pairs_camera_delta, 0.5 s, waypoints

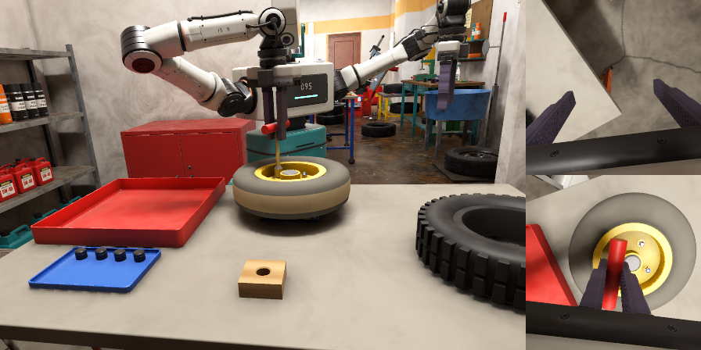R 34 -101 857, 6 95 29, 82 12 -56, 21. L 533 -211 995, 6 96 29, 55 -28 79, 128. Base. Camera 1197, -6 -96 -29

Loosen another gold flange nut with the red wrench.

R: rotation rx=-4.1 ry=-62.8 rz=-19.1 grip=-21 | L: position x=+0 y=+0 z=+0 | base forward=+0 left=+0 turn_left=+0.0
